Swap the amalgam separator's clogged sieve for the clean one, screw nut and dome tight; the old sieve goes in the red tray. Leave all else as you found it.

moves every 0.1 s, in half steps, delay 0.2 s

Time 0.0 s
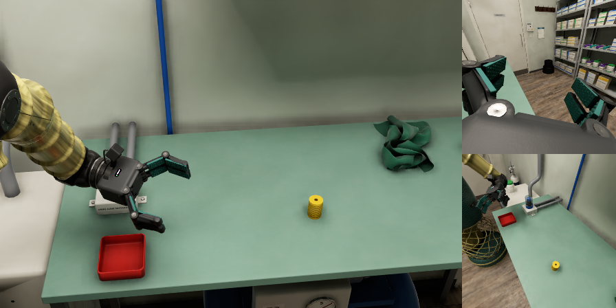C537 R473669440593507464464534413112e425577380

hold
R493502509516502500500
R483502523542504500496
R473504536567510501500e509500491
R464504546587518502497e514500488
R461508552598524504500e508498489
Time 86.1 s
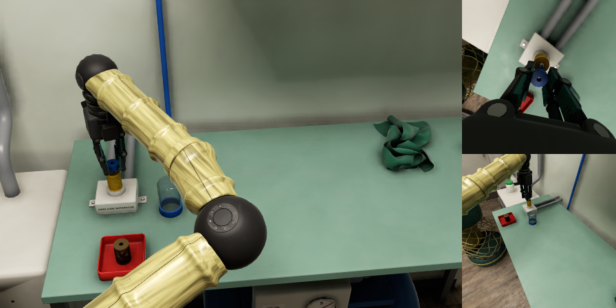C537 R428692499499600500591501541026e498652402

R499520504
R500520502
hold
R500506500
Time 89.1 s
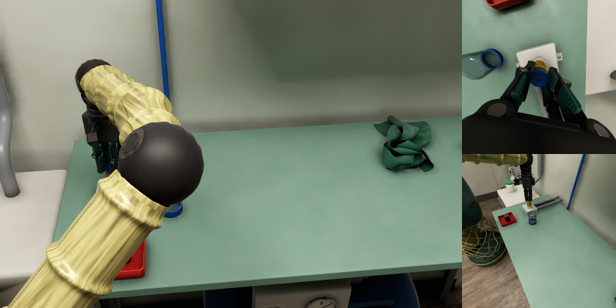C537 R428697501500600501414500551026e475611394

R498504500500618500500e433450497
R498504500500618500500
R498504500500618500500e421450501
R498504500500618500500
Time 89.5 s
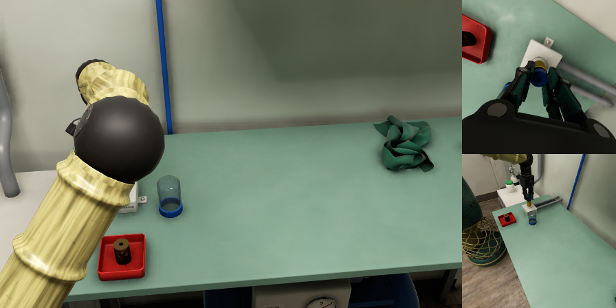C537 R428697501500600500496500600026e457597392

R498504500500618500500e410456505
R496504501500614500500
R498504500500602500500e415470510
R498504500498580498500
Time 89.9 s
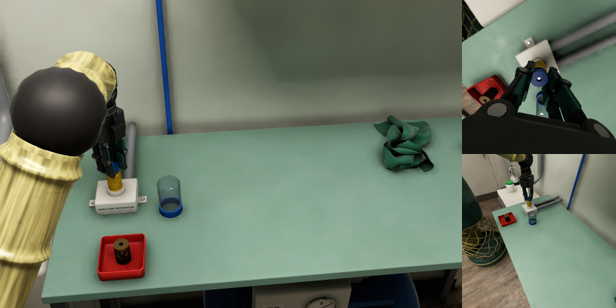C537 R428697501500600501576500566026e438587393

R498504500498542500500
R498504500500512500500
hold
hold
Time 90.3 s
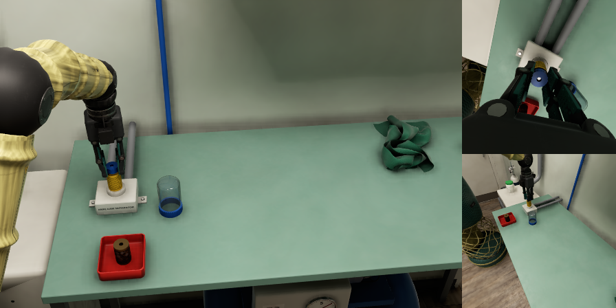C537 R428697501500600500597500524026e429584394

R498504500500500500517
hold
hold
hold
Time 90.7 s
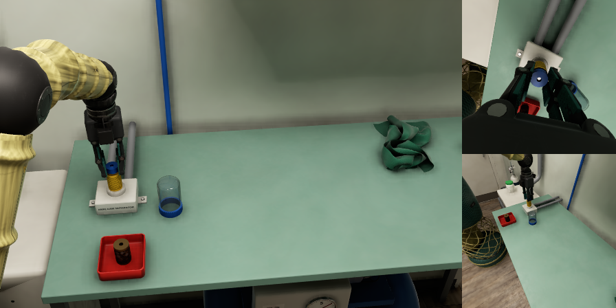C537 R428698501500600500597500523034e428584394

R498498500500488500500
R498498500500456500500e510502499
R500500500500422500500
R500500500500400500500e574524493
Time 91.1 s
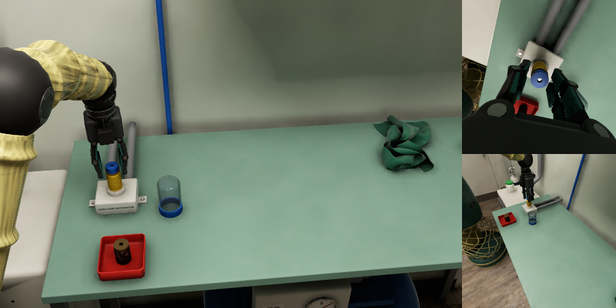C537 R427698501500600500595500531043e429584394

R502500500500388500500e594536493
R502500500500384500500
R500500500500384500500e589544497
R498500500500384500500e587550500
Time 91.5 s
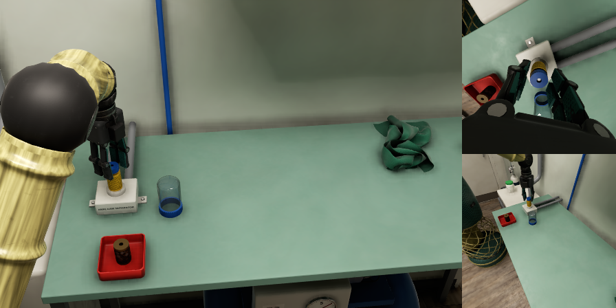C537 R428698501500600500546500589043e442589393

R500502500500384500500e581552503
R500500500500384500500e573554504
R498500500500384500500
R498500500498386500500e560554508
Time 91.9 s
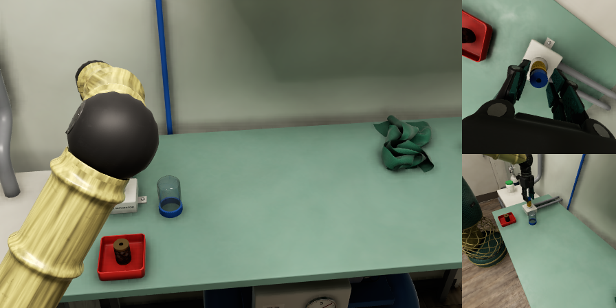C537 R427697501500600501449500586043e465602393

R500500500498388500500
R502502500500390500500e550552507
R498500500500390500500e546552508
R498500500500392500500e540550508
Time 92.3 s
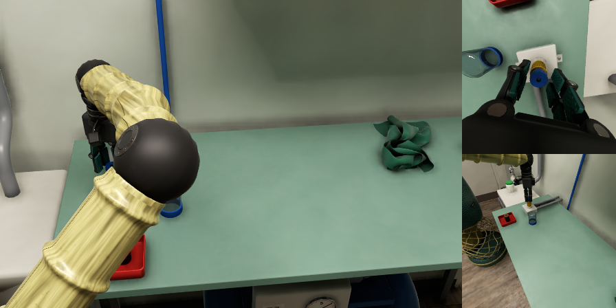C537 R428697501500600500402500517043e477614394

R498500500500394500500
R498502500500394500500e532544510
R500500500500394500500e532546510
R500502500500394500500e528546510
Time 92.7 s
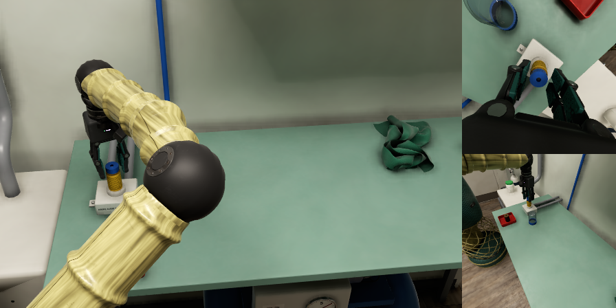C537 R427697501500600500420500440043e485624396

R500500500500394500500
R500500500500394500500e521540509
R498500500500394500500e520542511
R498502500500394498500e518540512
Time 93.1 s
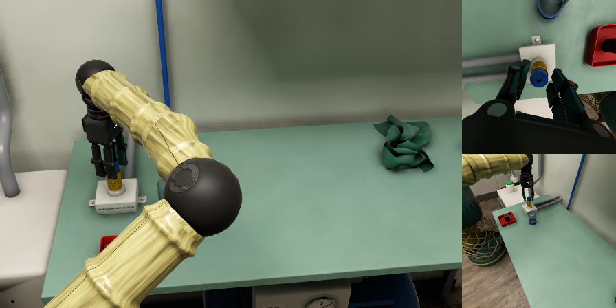C537 R428697501500600500489500401043e490633398

R500500500500394498500
R498498498500394500500e515536508
R500498498500394500500
R500502500500394500500e514538510
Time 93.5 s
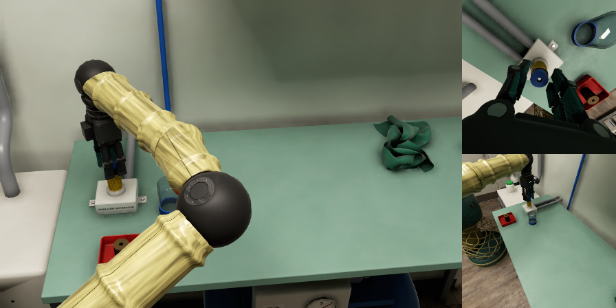C537 R427697501500600500565500424043e494641400

R498500500500396500500
R498502500498398500500e510532511
R500500500500402500500
R500500502500408500500e507528507
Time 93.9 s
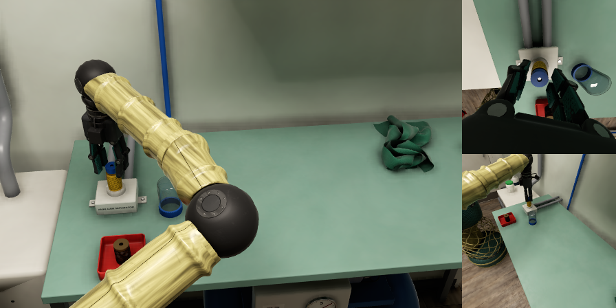C537 R428697501500600500600500493043e496649402

R498500500500432498460
R498500500500470500460
R498498500500494500460
R498500498500500500473
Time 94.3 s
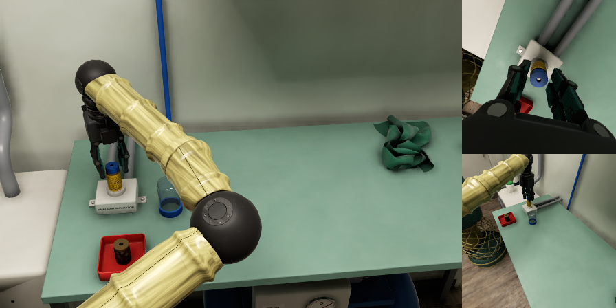C537 R428697501500600500591500541035e497652403

hold
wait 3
R498500498500536500500e498492498
R498500498500574500500
R498500498500592500500e493474493
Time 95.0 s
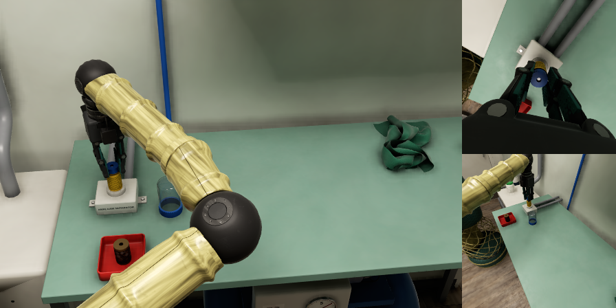C537 R428697501500600501591500541026e497652403

R498500498500600500500e493476493
R498500498500604500500
R498500498500604500500e491468491
R498500498500604502500
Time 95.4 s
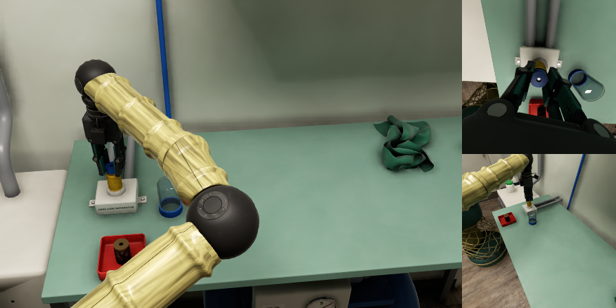C537 R428697501500600500595500469026e495645401

R498500498500606502500e488466490
R498500500500608500500e486468490
R498500500500608500500
R498500500500608500500e482462490
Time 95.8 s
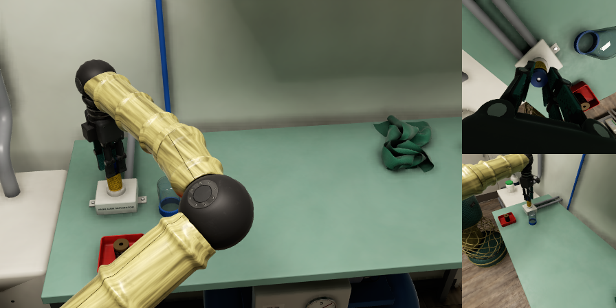C537 R428697501500600500554500416026e493640400

R498500500500606500500
R498500500500606500500e480462491
R498498500500606500500
R498498500500606500500e476458489
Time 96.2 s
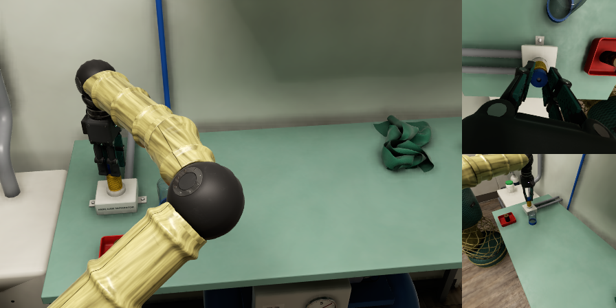C537 R428697501500600500475500403026e489631398

R498498500500606500500
R498498500500606500500e469456492
R498498500500608500500e467456493
R498498500500610500500e462454491
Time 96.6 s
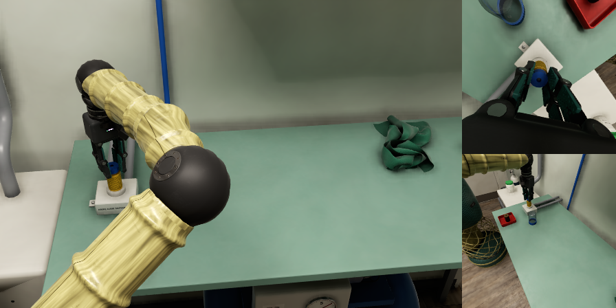C537 R428697501500600500408500461026e482620395

R498498500500610498500e456452492
R498498500500612500500
R498498500500612500500e449448493
R498498500500614498500
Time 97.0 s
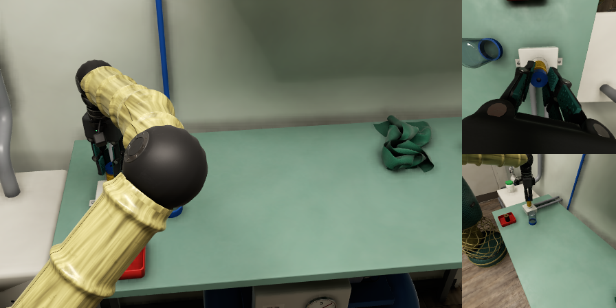C537 R428697501500600500409500542026e473609394

R498498500500616500500e437448495
R498498500500616500500
R498498500500616500500e425450499
R498498500500616498500e421452501
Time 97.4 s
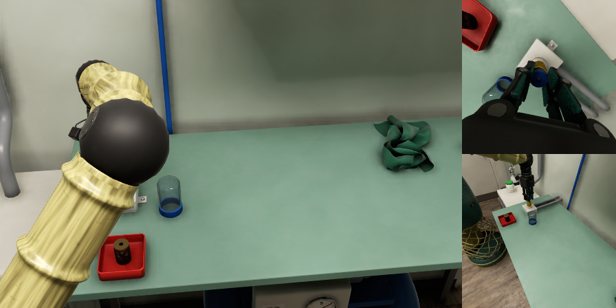C537 R428697501500600500475500597026e459598393

R498498500500616500500
R498498500500616500500e408458505
R498498500498614498500e408466507
R498498500500602500500
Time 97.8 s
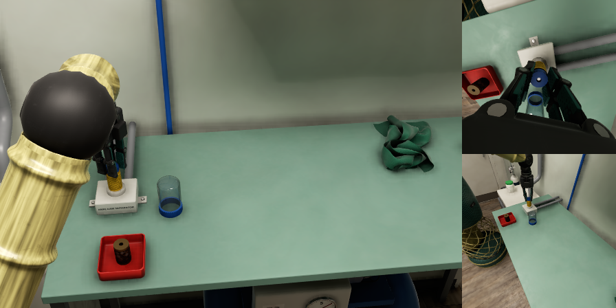C537 R428698501499600501559500581026e440588393

R498498500500580500500
R498498500498542498500
hold
R498498500500500500500
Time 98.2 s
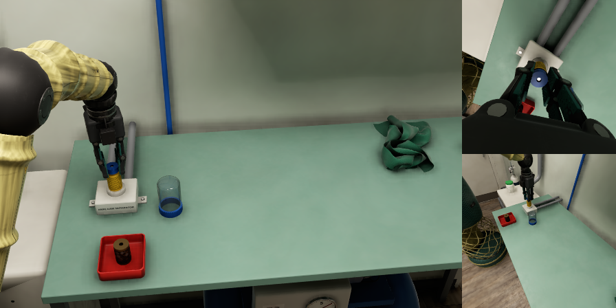C537 R428698501500600501597500525026e425584395

Re510500499
hold
hold
R498498500500500500517
